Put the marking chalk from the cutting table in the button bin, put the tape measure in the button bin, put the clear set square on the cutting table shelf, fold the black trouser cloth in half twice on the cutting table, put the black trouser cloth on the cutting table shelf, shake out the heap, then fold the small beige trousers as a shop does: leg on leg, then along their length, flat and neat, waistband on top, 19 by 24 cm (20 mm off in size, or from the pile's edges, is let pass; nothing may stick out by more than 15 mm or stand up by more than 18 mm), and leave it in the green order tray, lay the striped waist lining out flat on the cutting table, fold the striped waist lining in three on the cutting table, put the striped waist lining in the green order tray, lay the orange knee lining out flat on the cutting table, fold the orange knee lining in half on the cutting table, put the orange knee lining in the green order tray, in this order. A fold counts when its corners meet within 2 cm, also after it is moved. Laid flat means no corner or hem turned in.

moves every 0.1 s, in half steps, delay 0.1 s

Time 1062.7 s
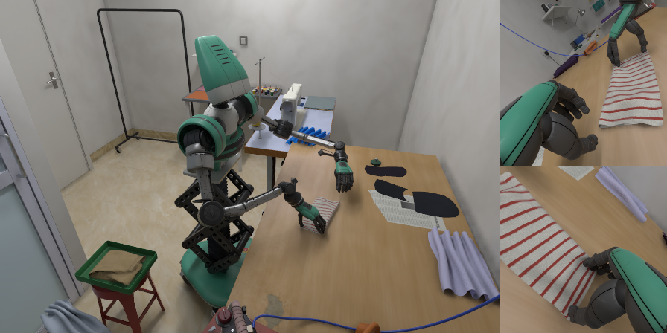C530 R561728509501600500596499473071t515516624i521602625m504604626r487602622l473597606e459685479 L607714563494590457508543590034t515477624i521429625m504429625r488428622l472426609e544673647

L513502507492526499500
L509500505494518501500
L502500504498510500500
hold
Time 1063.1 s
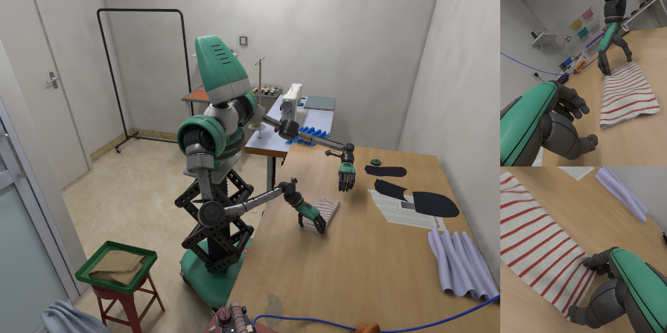C530 R561728509501600500596499473072t515516624i521602625m504604626r487602622l473597606e459685479 L609714564486587452524550583034t515477624i521429625m504429625r488428622l472426609e550666631

hold
hold
hold
hold
L492500497506502497500t500499500i500501500m500501500r500504500l500504500
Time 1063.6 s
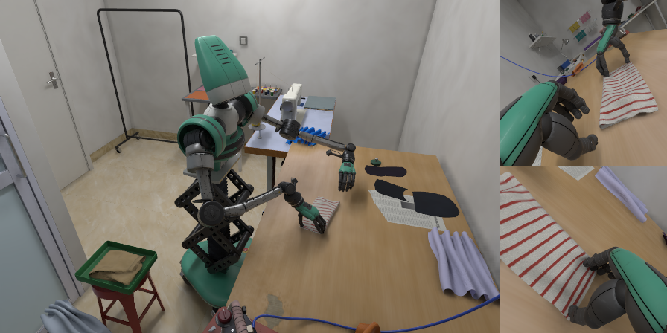C530 R561728509501600500596499473072t515516624i521602625m504604626r487602622l473597606e459685479 L609714564485587452526550582034t515477624i521429625m504429625r488428622l472426609e550665630

L479498492512506495500t500492499i500504500m500502500
L465496488517510494500t500498500i500502500r500502500
L454494485523512492500t500495499i500502500r500501500
L450492481525514489500t501487497i500507498m500504499e496500539
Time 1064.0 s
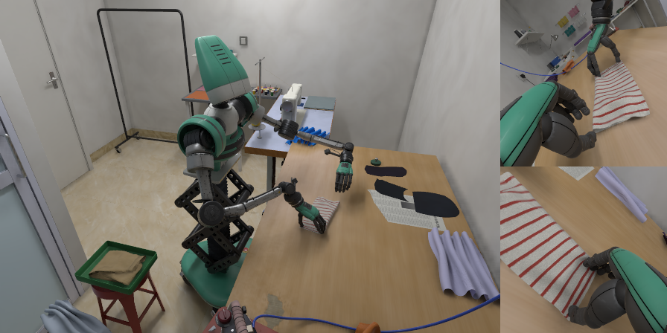C530 R561728509501600500596499473072t515516624i521602625m504604626r487602622l473597606e459685479 L604714562486591462533540585027t515473624i521431625m504430625r488431622l472430609e549668635

L450496483525514489500t500499500i500501500m500501500
L448504485523512490500t500493498i500505499m500503499
L448514487523512490500t499508502i500497501m500500501
L449520489523514490500
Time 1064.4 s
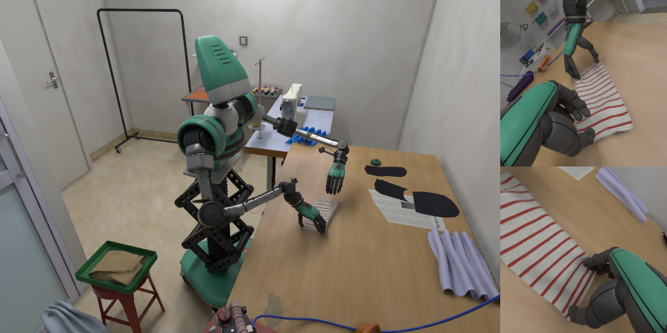C530 R561728509501600500596499473071t515516624i521602625m504604626r487602622l473597606e459685479 L594714560491597479542523588019t515468623i521434625m504433625r488432622l472430609e548668642

L451518489521514490500
L457514490517510492500
L469510493513506493500
L486506497
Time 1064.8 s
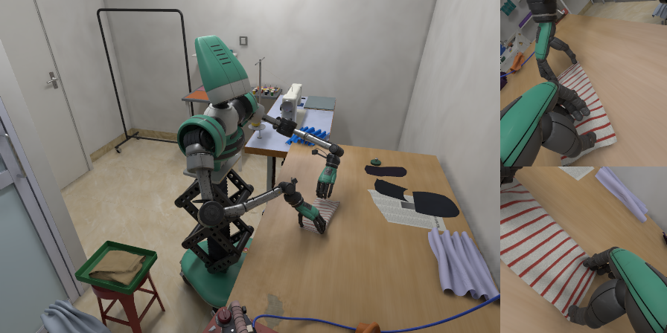C530 R561728509501600500596499473071t515516624i521602625m504604626r487602622l473598606e459685479 L583718559498600496552505586026t515473624i521433625m504433626r488432622l472430609e548668643

L496502500502502500500
hold
hold
L500506500
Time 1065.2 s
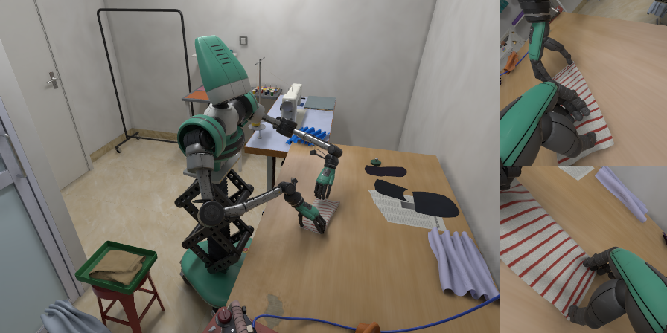C530 R561728509501600500596499473072t515516624i521602625m504604626r487602622l473598606e459685479 L582719559499600498553502585026t515474624i521433625m504433626r488432622l472430609e548668643

L498514500
L498518500
L498516500
L496516502
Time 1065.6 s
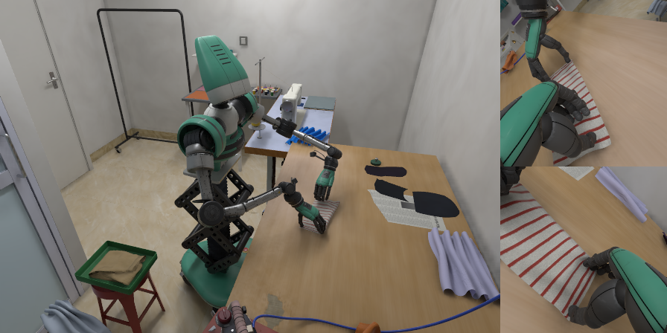C530 R561728509501600500596499473071t515516624i521602625m504604626r487602622l473598606e459685479 L582722559499600498553502585026t515474624i521433625m504433626r488432622l472430609e547669643

L496516502
L498510500
L500504500
hold
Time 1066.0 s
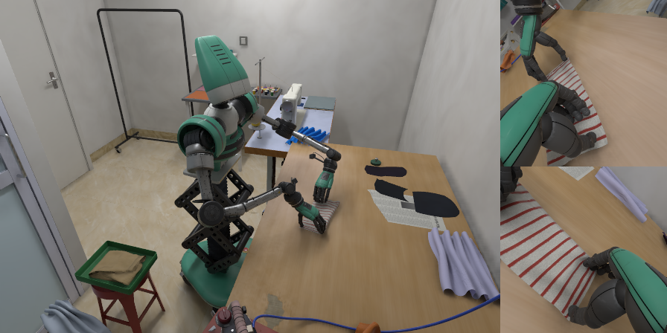C530 R561728509501600500596499473071t515516624i521602625m504604626r487602622l473598606e459685479 L582725559499600498553502585026t515474624i521433625m504433626r488432622l472430609e547670643

hold
hold
L500500500
L500502500
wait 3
L500500498
L500502498
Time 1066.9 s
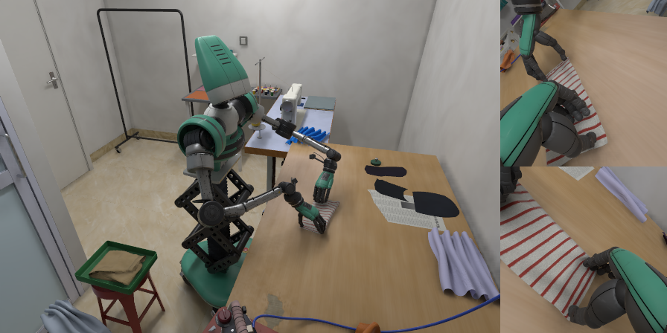C530 R561728509501600500596499473071t515516624i521602625m504604626r487602622l473598606e459685479 L582725559499600498553502585026t515474624i521433625m504433626r488432622l472430609e547670643

hold
hold
L500500500
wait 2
L500502500
hold
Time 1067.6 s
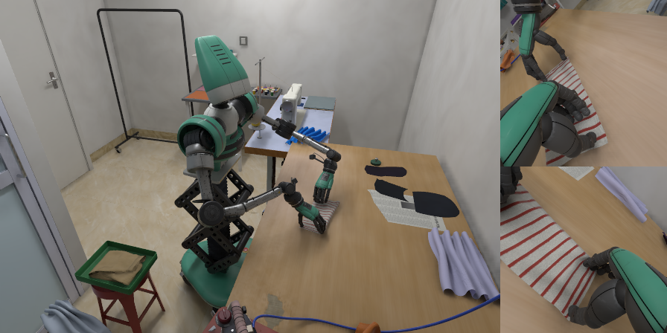C530 R561728509501600500596499473071t515516624i521602625m504604626r487602622l473598606e459685479 L582725559499600498553502585026t515474624i521433625m504433626r488432622l472430609e546670643

hold
L500500500
hold
hold
L500502500
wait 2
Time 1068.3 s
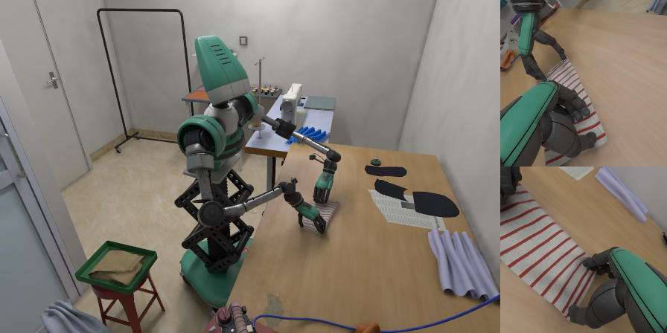C530 R561728509501600500596499473071t515516624i521602625m504604626r487602622l473598606e459685479 L582726559499600498553502585026t515474624i521433625m504433626r488432622l472430609e546670643

L500500500
hold
hold
L500502500
hold
L500502500
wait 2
L498502498t500494500i500505500m500505500r500506500l501505500
L498502496
L495502494i500505500m500506500r500506500l500505500
